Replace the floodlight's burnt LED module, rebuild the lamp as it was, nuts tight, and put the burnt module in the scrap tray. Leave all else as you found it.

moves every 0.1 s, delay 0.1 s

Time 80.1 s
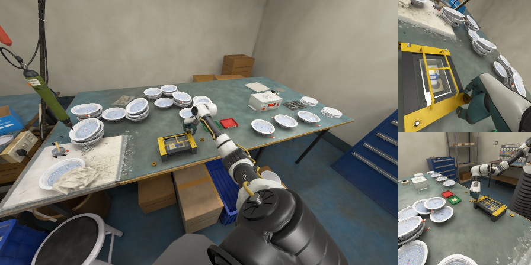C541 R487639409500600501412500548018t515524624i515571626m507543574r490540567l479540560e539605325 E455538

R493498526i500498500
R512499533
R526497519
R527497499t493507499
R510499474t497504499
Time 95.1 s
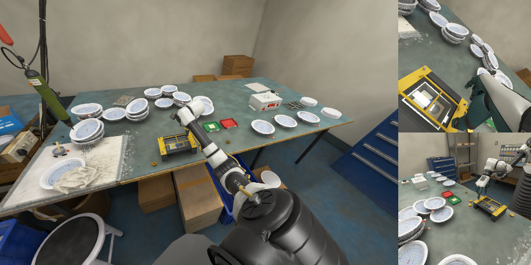C541 R479628398500600501460499592054t515500624i515594626m506543574r490540566l478539560e528615316 E455538

R482503477499507500500
R489501486500504500500
R494500492500502500500
R497499496
hold
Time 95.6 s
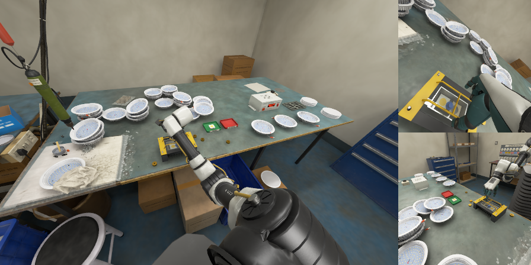C541 R473629392499600500467500594054t515500624i515594626m506543574r490540566l478539560e521619311 E455538

hold
hold
hold
R500509499
R500519500501499499500
R500525500
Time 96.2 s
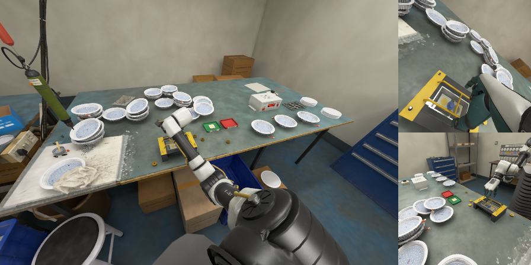C541 R473633392500600500466500594054t515500624i515594626m506543574r490540566l478539560e521620309 E455538

R500521499
R500513498
hold
hold
Rt500506500i500495500
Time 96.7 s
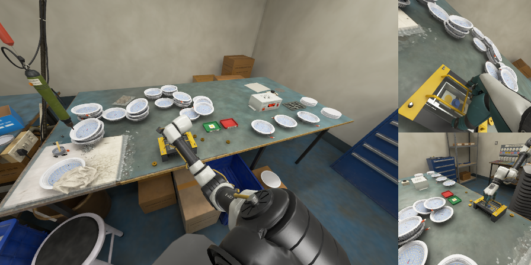C541 R473639392500600500466500594054t515500624i515594626m506543574r490540566l478539560e522622307 E455538

Rt500512500i500488500
Rt500512500
Rt500511500i500489500
Rt500504500i500497500m500500499r500500499l501500499
Rt500505500i500496500m500500497r500500497l501500497
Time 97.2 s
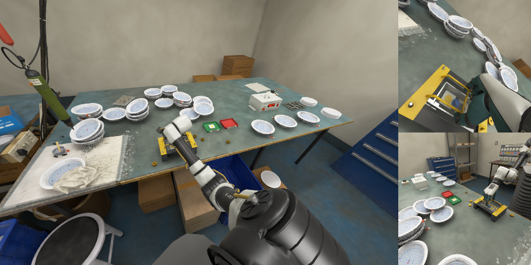C541 R473639392500600500466500594034t515512624i515580626m506543574r490540566l479539560e522622307 E455538

Rt500506500i500495500
Rm500500497r500500497l500500497
Rt500506499i500495499m500500497r500500497l500500498
Rm500500497l500501498
R500498499m500500497r500501498
Rm500500497r500501498l500501498
R500493499
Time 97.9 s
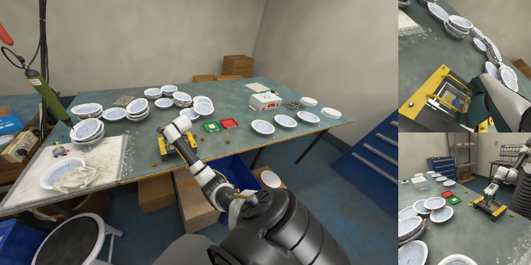C541 R473640392500600500466500594032t515514624i515579625m506544568r490541560l479540555e522622307 E455538

R500485499
R500479499
R500479499
R499482499
R499487498
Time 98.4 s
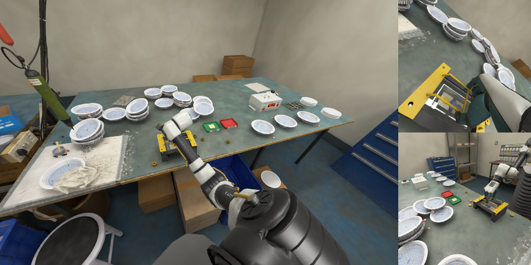C541 R473633392501600500466500594032t514514624i515579625m506544566r490541559l478540553e521620309 E455538

R499493498
hold
R500497499
hold
hold
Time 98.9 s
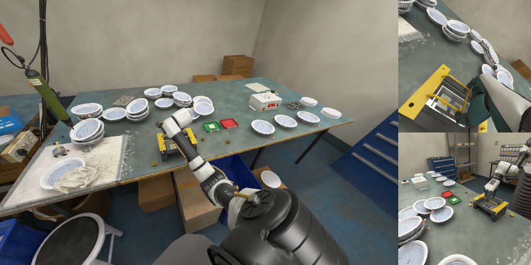C541 R473631392500600500466500594032t515514624i515579625m506544566r490541559l478540553e520620310 E455538

hold
R489495497
R476493496
R461491494
R453489493500501500500
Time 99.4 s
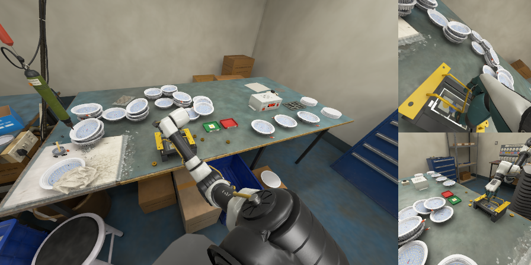C541 R464630391500600500466500594032t515514624i515579625m506544566r490541559l478540553e510619309 E455538

R447488492
R446488492
R445488492
R446488493
R447489493
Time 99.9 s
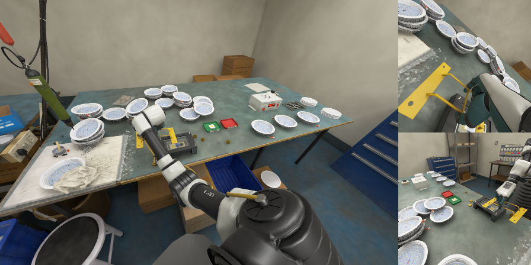C541 R440626389501600500467500594032t515514624i515579625m506544566r490541559l478540553e486609305 E455538

R452493493
R460504494
R469518495
R480535496
R488545497
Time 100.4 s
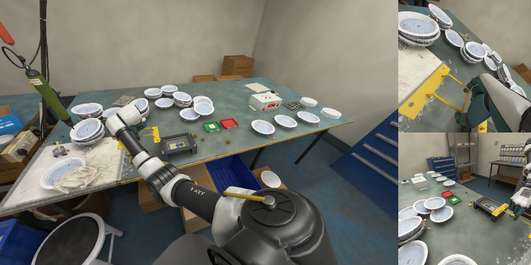C541 R419631387501600500467500594032t515514624i515579625m506544566r490541559l478540553e476601303 E455538

R495550497
R499546498
R501536499
R501524499
R500513498
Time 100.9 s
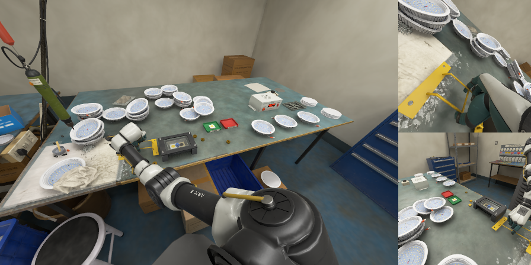C541 R417652386500600500467500594032t515514624i515579625m506544566r490541559l478540553e477603301 E455538

R500507498t501504500i501497500r500501500
Rt500501500i500499500r500501500
Rt500499500i500501500r500499500
Rt500497500i500503500r500499500
R501498499t500495500i500505500
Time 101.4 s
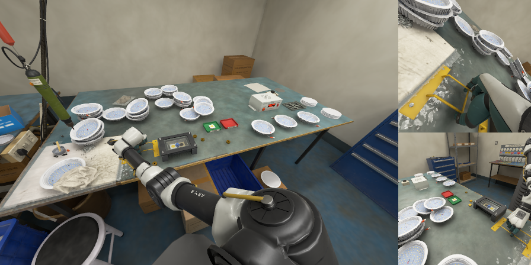C541 R417655386500600500467500594035t515512624i515581625m506544566r490541559l478540553e477603301 E455538

Rt500488500i500512500m500500504r500500502l500499502
Rt500490500i500510500m500500506r500499503l501498503
Rt500494500i500506500m500500506r500498503l501498503
Rm500500504r500499503l501499503
hold
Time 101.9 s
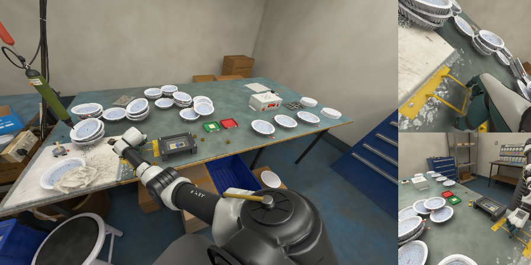C541 R418655386500600500467500594051t515502624i515592625m506543574r490539564l479538558e477603302 E455538

Rr500500502
Rm500500501r500500502l500500501
hold
Rr500501501l500501501
hold
Rl500501501
R500492498
R500482498
R500474499
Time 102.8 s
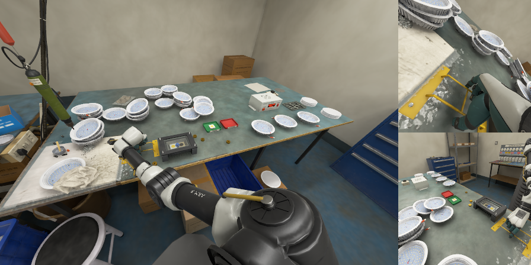C541 R417653386500600500467500594051t515502624i515592625m506543574r490540566l479539560e477603301 E455538

R500474499
R500480499
R500489498
hold
hold
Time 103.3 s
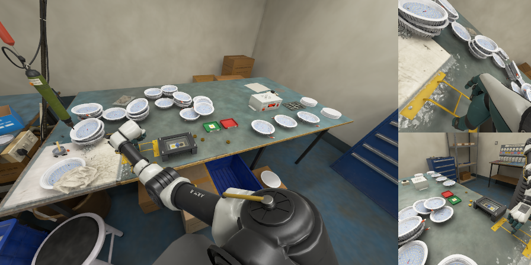C541 R417645386500600500467500594051t515502624i515592625m506543574r490540566l479539560e477603301 E455538

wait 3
Rt500499501i501502501m500500504
Rt500494501i503507501m499505523
Rt500490500i506511500m499524542
Rt501489498i507510498m500555544
Rt501492498m501556527
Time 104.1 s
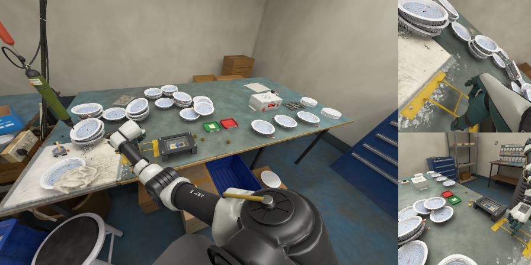C541 R417645386500600500467500594077t515492624i521603625m505566617r490540566l479539560e477603301 E455538

Ri503503499m502537507
Rm501517500
Rm500506500
hold
hold
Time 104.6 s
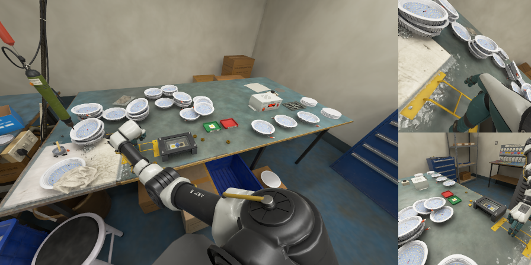C541 R417645386500600500467500594096t516488623i524606624m506606625r490540566l479539560e477603301 E455538

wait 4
R505494501
R510490503
R519487507
R526488509499500500500t499511502i500492502m500494500
R532489512495500499500t499517501i500484501m500488500
R533489514492500497500i500485501m500488500
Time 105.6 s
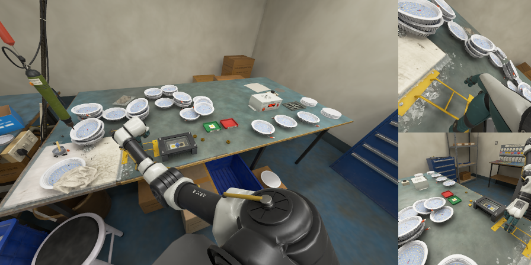C541 R427641390500600498467502594087t515497625i524598626m506600625r490540566l479539560e482606305 E455538

R534489515491500496500t500511500i500490500m500488500
R535490515492500497500t500513500i500489500m500488500
R535491514493500498500t500515500i500489500m500488500
R535491514493500497500t500513500i500489500m500488500
R534491514493500497500t500510500i500488500m500488500
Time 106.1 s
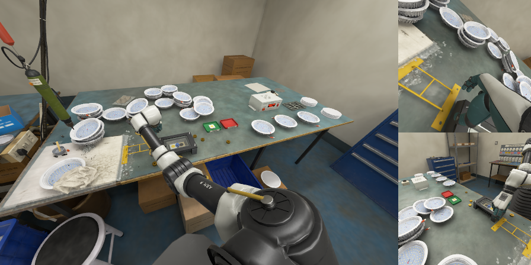C541 R443637397505599485467516593050t515516624i524580626m506583625r490540566l479539560e490602315 E455538

R535492514492500497500t500507500i500495500m500488500
R535494514491500497500t500502500i500494500m500495500
R534496514492500497500t500499500i500498500m500498500
R531499512495500498500t501503499i500495499m500498499r500500499l500500499
R528501510t500502500i500498500m500497500r500500501l501500500
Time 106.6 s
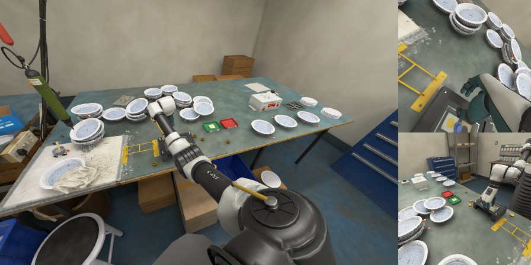C541 R462635404510595471468531590032t515523624i524570626m506571625r490540566l479539559e497595324 E455538

R520504506t500504499i500497499m500498499r499500500l500500499
R511506503t500499500i500501500m500501500r500500501l500500501
R504505500t500499500i500501500m501500500
R501503499m500500501
hold
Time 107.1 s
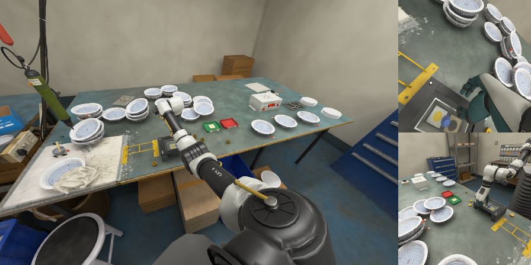C541 R468638406510595471468531590030t515525624i524569625m507570625r490540566l479539560e501596325 E455538

Rm500499500
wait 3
R500499498
R500501498
R500503498
R500504498
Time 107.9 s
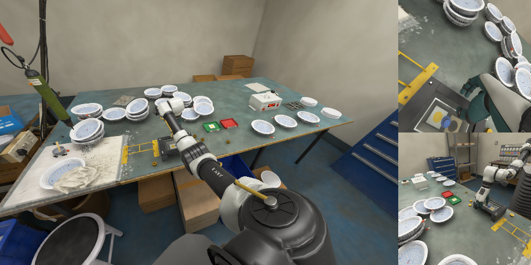C541 R468639406510595471468531590030t515524624i524569625m507569625r490540566l479539560e501596325 E455538

R500505498
R500505498
R500504498
R500504498
R500504499
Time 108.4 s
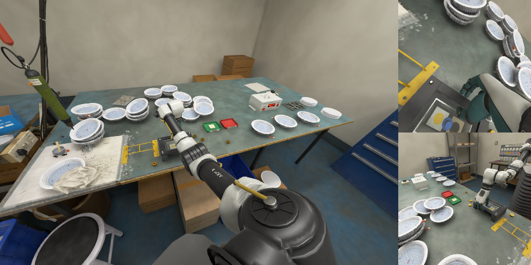C541 R468643406510595471468531590030t515524624i524569625m507569625r490540566l479539560e501597325 E455538

R500504499499500499500t500504500i500495500m500495500
R500502500496500498500
R500500500493500497500t500504500i500495500m500495500
R500499500493500497500t500504500i500495500m500495500
R500498498494500498500t500504500
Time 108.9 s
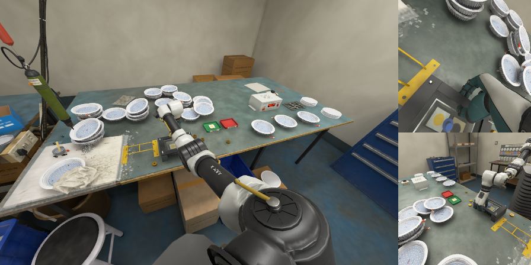C541 R468645407513592464469538587021t515528624i524564625m506564625r490540566l479539560e496587328 E455538

Rt500502500i500499500m500499500l500500499
R501496498500500500500t501505499i499499499m500499499r500500498l500500498
R501496498505500501500t501509497i499496498m499497498r500500497l501500497
R502495496508500503500
R502496495510500504500t501511497i500495499m500495498r500500497l501501497
